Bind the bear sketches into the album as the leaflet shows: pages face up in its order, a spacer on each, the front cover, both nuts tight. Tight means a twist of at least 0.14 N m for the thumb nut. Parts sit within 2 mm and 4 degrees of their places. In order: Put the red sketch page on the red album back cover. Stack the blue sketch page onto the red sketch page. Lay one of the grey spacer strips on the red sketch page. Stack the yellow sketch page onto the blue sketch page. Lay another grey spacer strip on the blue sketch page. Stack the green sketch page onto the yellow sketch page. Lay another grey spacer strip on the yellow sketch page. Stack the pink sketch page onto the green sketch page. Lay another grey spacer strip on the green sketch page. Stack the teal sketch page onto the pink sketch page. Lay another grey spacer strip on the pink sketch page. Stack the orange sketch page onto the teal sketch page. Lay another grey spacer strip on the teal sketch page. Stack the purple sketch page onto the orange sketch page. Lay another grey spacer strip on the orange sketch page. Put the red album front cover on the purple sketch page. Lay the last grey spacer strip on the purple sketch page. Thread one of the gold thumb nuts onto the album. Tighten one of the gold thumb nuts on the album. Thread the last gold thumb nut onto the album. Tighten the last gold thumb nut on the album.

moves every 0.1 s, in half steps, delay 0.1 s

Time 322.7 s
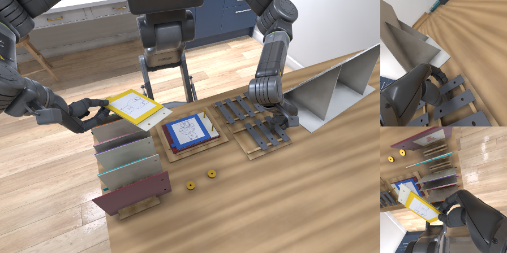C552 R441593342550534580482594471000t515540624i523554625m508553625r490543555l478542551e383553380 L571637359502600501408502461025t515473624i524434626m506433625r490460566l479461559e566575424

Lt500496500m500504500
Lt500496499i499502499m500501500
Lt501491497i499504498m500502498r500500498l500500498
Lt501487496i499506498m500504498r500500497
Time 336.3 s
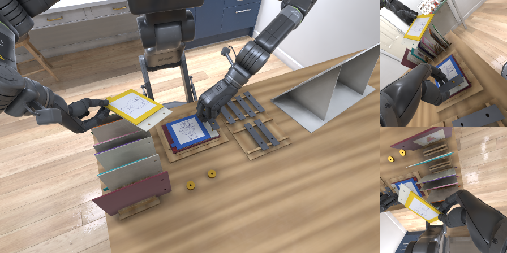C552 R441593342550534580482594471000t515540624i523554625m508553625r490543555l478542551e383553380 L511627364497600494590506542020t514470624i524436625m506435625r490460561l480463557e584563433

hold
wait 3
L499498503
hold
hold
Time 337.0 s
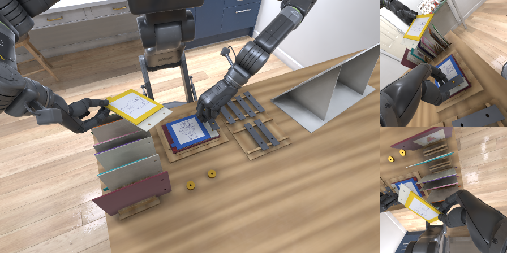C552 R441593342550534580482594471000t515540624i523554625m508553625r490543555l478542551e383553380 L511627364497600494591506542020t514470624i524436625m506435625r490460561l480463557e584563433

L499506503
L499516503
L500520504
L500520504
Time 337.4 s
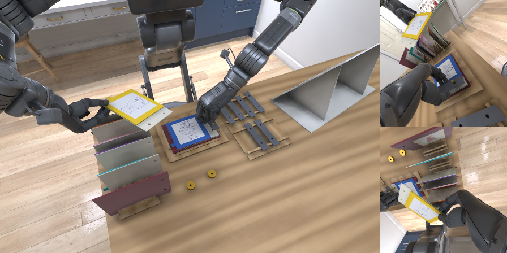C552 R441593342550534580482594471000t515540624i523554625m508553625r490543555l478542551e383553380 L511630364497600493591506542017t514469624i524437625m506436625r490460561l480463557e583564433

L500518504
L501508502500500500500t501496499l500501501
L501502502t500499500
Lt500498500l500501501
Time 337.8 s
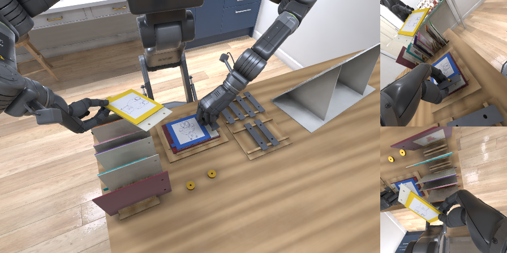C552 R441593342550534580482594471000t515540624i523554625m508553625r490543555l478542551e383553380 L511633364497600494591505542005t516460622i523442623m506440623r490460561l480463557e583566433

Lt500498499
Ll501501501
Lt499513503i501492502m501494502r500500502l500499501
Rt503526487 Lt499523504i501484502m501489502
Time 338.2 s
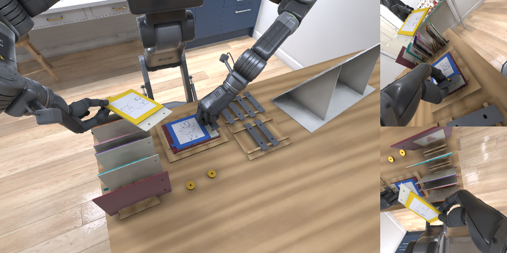C552 R441593342550534580482594471000t515540624i523554625m508553625r490543555l478542551e383553380 L511633364497600494591505542008t515462622i523440624m506438624r490460562l480464558e583566433

Lt500524502i500482501m500485501r500500502
Lt500513500i500489500r500500502l500499500
Lt500504500r500500502l500499500
Lr500500502l500499500
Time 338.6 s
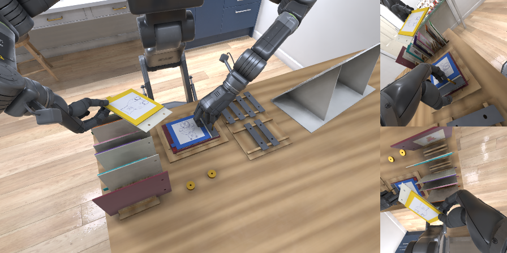C552 R441593342550534580482594471000t516540624i524555625m508553625r490543555l478542551e383553380 L511633364497600494591505542046t515484624i524423625m506424625r491460565l479462559e583566433

Lt500499500
L501498502l500499501
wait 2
L501466502
R505498504 L499432503501498502500e513462499
R524498511 L495402503497486507500e522450505
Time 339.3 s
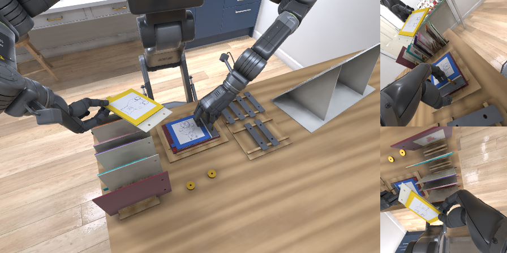C552 R441593342550534580482594472000t516540624i524555625m508553625r490543555l478542551e383553380 L511628364497600494590506542045t515483624i524423625m506423625r490460566l479461560e584562433

R548502520 L490386506494474513500e531448519
R571504527 L485372507491462520500e532450525
R583504531 L477372505490454525500e525456522
R586504531 L452396495491452527500
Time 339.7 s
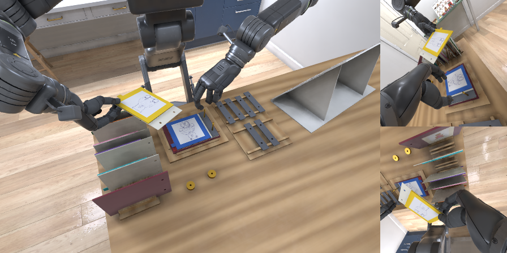C552 R452594346549534580482594471000t516540624i524555625m508553625r490543555l478542551e387554379 L508604364488598487578517560045t515483624i524423625m506423625r490460566l479461560e591551438

R580504530 L428424483491456527500
R564506524 L421456476492464521500
R546504516t502526489 L436482476495474515500
R522500510 L464494487497486507500
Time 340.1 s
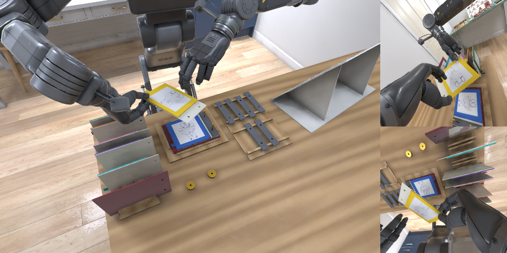C552 R468595351549534580482594471000t516540624i524555625m508553625r490543555l478542551e393556377 L494590360477594476553533578045t515483624i524423625m506423625r490460566l479461560e584556431

R509496506497500499500 L487498499
hold
hold
hold
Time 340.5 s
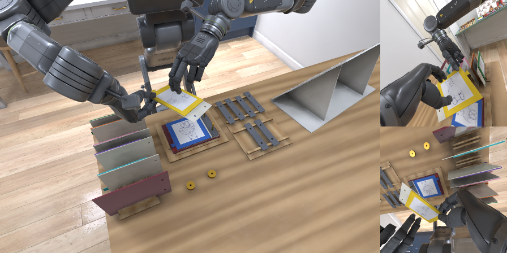C552 R469595352549535580482594470000t516540624i524555625m508553625r490543555l478542551e394556377 L490590359476594475550534580045t515483624i524423625m506423625r490460566l479461560e583557430

hold
R500498500
L501500502
R499498503
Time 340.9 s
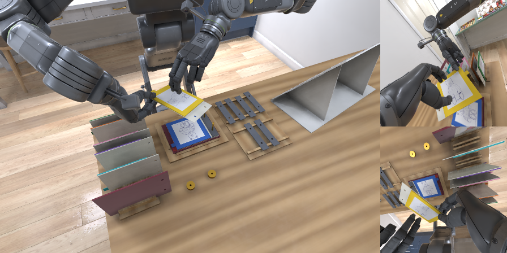C552 R469595351550535580482594471000t516540624i524555625m508553625r490543555l478542551e394556377 L491590359476594475550534580045t515483624i524423625m506423625r490460566l479461560e583557430

hold
L501498502
R501498502
Lt500502500i500497500m500499500
Lt500514501i500483499m500490500r499500506l500500501
Lt497532497i499468494m500475497r498492527l500500515
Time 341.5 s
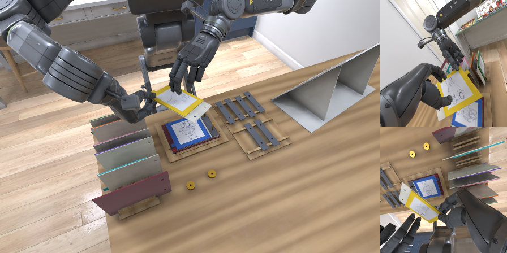C552 R469595351549535580482594471000t516540624i524555625m508553625r490543555l478542551e394556377 L491590359476594475550534580054t515487625i524417625m506420625r490460568l479461560e583558430

Lt498542488i497461487m499459489r495457547l497479540
Lt500534485i497467485m498463487r497422534l492437538
Lt502522485i498480488r498428510l490418505
Lm499487492r502459493l494443485
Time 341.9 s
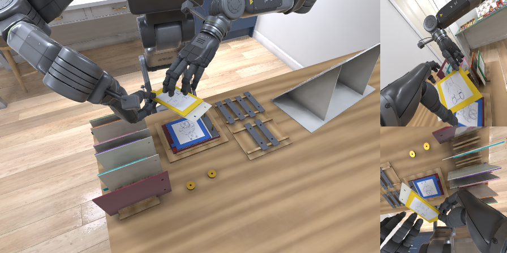C552 R469595351549535580482594471000t516540624i524555625m508553625r490543555l478542551e394556377 L491590359476594475550534580096t514532611i521373610m504376613r486389614l471401603e583557430

Lt501504495i500497497r502484493l499477484
Lr501490494l501493494
Rt501526488 L499508498502500503500t500493506i500506505m500507506r500501503l502503503
L496524490508500509500t500488510i500512510m500512510r500506506l502507507
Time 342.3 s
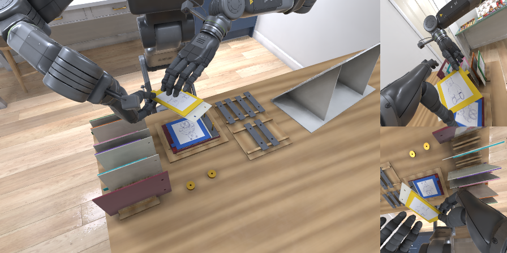C552 R469595351549535580482594470000t516540624i524555625m508553625r490543555l478542551e394556377 L491591359475594475549534580096t515535608i521372608m504372610r488372607l470379588e583558430

L496538486511502510500t500495505i500501500m500500499r500504504l501502502
L494540487510502508500t500502499i500500501m500501501r500501501
L492536491506500506500t500501499i500504503m500504503r500504503l500502502
L490532495t500498501i500505504m500505504l500502502
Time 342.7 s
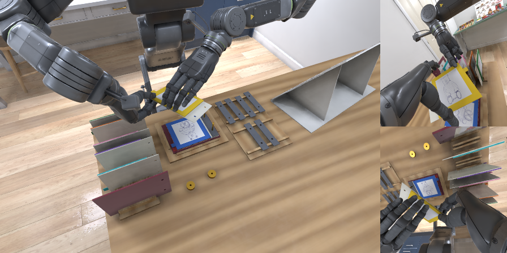C552 R469595351549535580482594471000t516540624i524555625m508553625r490543555l478542551e394556377 L489599356470594482548531582096t515530612i521377614m504378615r488378612l471382591e580562429

L492522498t500496502i500505503m500504502l500502503
L496510500500500500500t500497502m500502501
hold
hold
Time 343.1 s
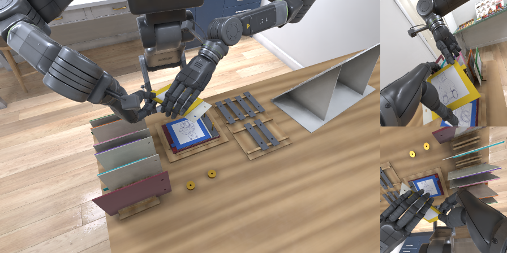C552 R469595351549535580482594470000t516540624i524555625m508553625r490543555l478542551e394556377 L488603355470594482548531582096t515526615i521382616m504382618r488381614l471384593e579564429

Lt500499501i500499500m500499500
Lt500498501i500502502m500501501
Lt500499500i500501500m499500500
L502496503m499500500
Lm500499500
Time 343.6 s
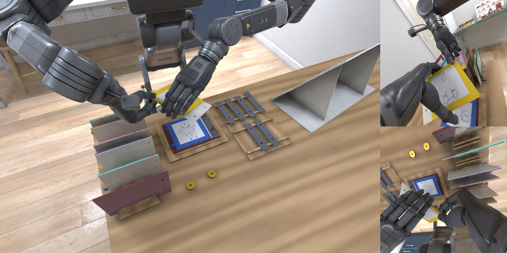C552 R469595351549535580482594471000t516540624i524555625m508553625r490543555l478542551e394556377 L488603355470594482548531582096t515524616i521383617m504382618r488381614l471384594e579564429

L499496503
L499496503
hold
Lt500499501i500500501m500504502r500503502l501502502
Lt500492505i500506504m500510505r500509505l501507506
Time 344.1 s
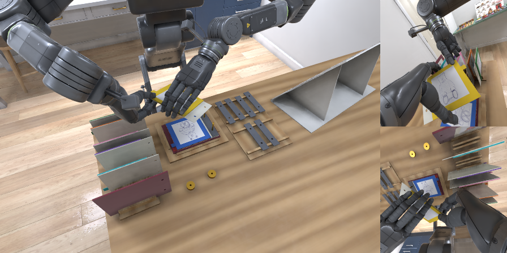C552 R469595351549535580482594471000t516540624i524555625m508553625r490543555l478542551e394556377 L488602355470594482548531582096t515524616i521382617m504382619r488382615l471385594e579564429

Lt500489507i500510507m500506503r500508505l500510508
Li500507504m500505503l500505504
Lt500502499i500501500m500504502r500504502l500504502
Lt500489503i500507502m500501500r500505502l500503502
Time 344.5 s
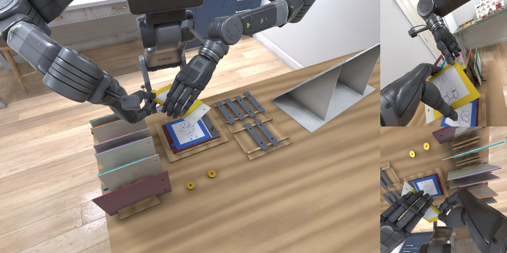C552 R469595351549535580482594471000t516540624i524555626m508553625r490543555l478542551e394556377 L488602355470594482548531582096t515520620i521388621m504390623r488390620l472394601e579564429

Lt500480506i500509503m500502500
Lt499476507i500509503m500502500r500501500
L502500503t500473506i500511503m500503500r500502501
Lt500476506i500510503
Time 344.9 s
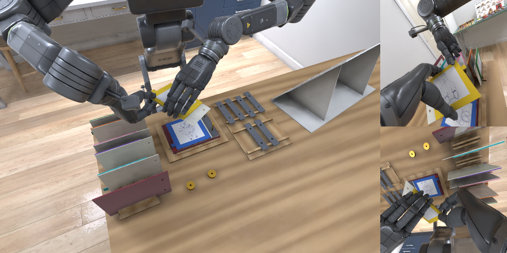C552 R469596351549535580482594471000t516540624i524556626m508553625r490543555l478542551e394556377 L488602355469594482548531582096t515517621i521389622m504391623r488391620l472396602e579564429

Lt500480505i500509503
L500500504t499482505i500508503m500503501r500504501
Li500507502
Lt499482504m500492498
Li501505502m500491498
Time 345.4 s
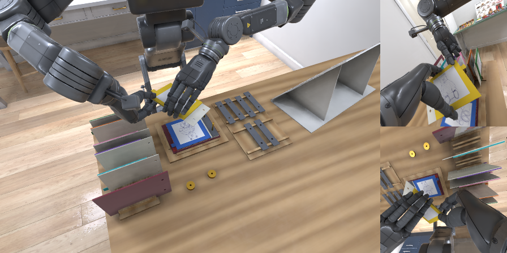C552 R469596352549535580482594471000t516540624i524556626m508553625r490543555l478542551e394556377 L488602355469594482548531582096t515518621i520389622m504390623r488392621l472396602e579564429

Lm500491497
Lt499483504m500494498
Rt499526488i498488495 Lm500498500
Li500507503r500505502
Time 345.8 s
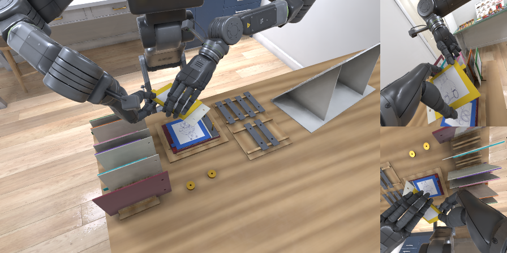C552 R469595351549535580482594471000t516540624i524556626m508553625r490543555l478542551e394556377 L488602355469594482548531582096t515516621i521388621m504379620r488391621l472396602e579564429

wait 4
Rt499513495i499494498m499494497
R501496502500500500500t501500500i500499500m500499500
Rt500499500i500501500m500501500
R497496499t499499500i500502500m500502500
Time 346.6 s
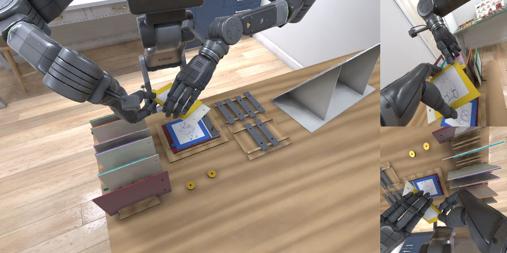C552 R469595351549534580482594471002t517538625i525557626m508553625r490543555l478542551e394556377 L488602355470594482548531582096t515516621i520388621m504380621r487390621l472396602e579564429

R483488480496498500500t499499500i500502500m500502500
R467480462488494500500t499498500i500502500m500503500 L501498502
R457480468475486501500t500497499i500503499m500503499 L503502501502494499500e498496497
R451486486459476502500i499501500m500504500r500499502l500499501 L504508502505486497500t499488503r501508502
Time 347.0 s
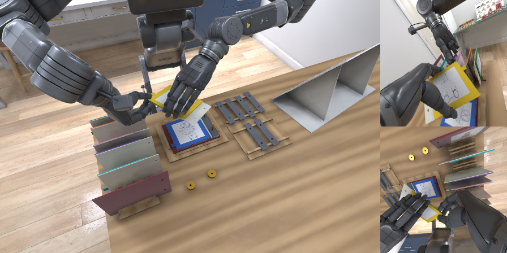C552 R464593346547539579483592465007t516536625i525559626m508556625r490543555l478542551e392553377 L488603355470594482547531582096t515510623i521394624m504380621r487389621l472396602e579564429

R451492500450472503500t499498500i499500500m499502500r500498506l501497503 L505514504507478493500t500495501m500500501r500503501
R452492506447470505500r500499504l501498506 L507518503509470492500t500498500
R456494509448470504500r500497504l501499504 L508522502511464491500m500500502
R456494509448470504500i500499500r500499505 L511524503513458490500
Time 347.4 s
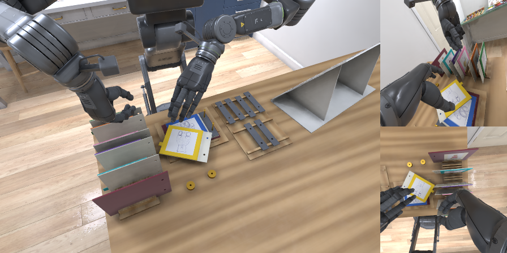C552 R453593345530568567491572431011t515534625i524560626m507559625r490541560l478540555e379549382 L489606356477596483533524592096t515500625i521395625m504380622r487396623l472396602e576568427

R456496509450472503500l500500502 L513526501513456490500
R454496510450472503500r500501503 L511528503511456488500
R455498511450470503500l500500502 L511530503513456487500
R455496511448470504500r500500501 L511528503514456489500e455508474
